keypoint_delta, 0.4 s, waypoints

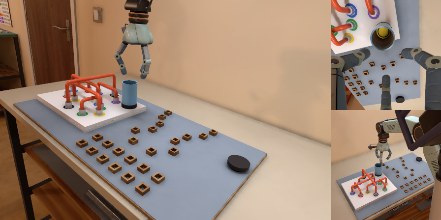R -76 194 733, 1 100 0, 100 -1 10, 64, tips 0 -40 147, 35 20 146, -34 20 146. Base. Camera 362, 4 40 91, 100 -9 0

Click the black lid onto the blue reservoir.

R625513391496500500505501500t500500500i500500500m500500500 B500500500
